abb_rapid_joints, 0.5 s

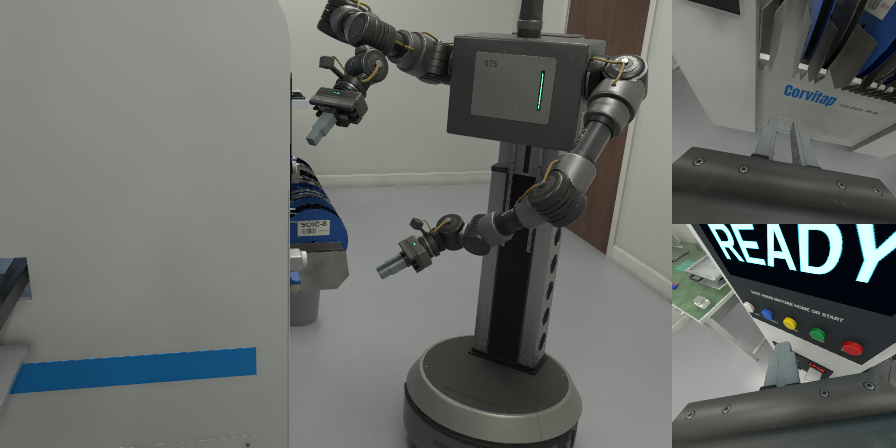R joints 111 18 -109 80 -59 -27 -26, 771 -169 1121, 80 -7 -59, -8 -100 0, 0. L joints 53 -3 -126 81 29 -47 -107, 453 -175 715, 62 -62 -48, -71 -71 0, 20. Torso joints 723. Camera 1847 614 1416, -78 -53 -34, -57 82 3
T_ROB_R: MoveAbsJ [111.2,17.6,-109.3,80.0,-59.2,-27.2,-25.7], vmax, fine, tool0;
T_ROB_R: g_MoveTo 0.0;
T_ROB_L: MoveAbsJ [52.9,-2.9,-126.1,81.3,29.1,-47.2,-106.7], vmax, fine, tool0;
T_ROB_L: g_MoveTo 19.8;
Set_torso [722.8];

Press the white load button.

T_ROB_R: MoveAbsJ [99.7,-1.0,-118.0,54.7,-40.6,-46.3,-29.5], vmax, fine, tool0;
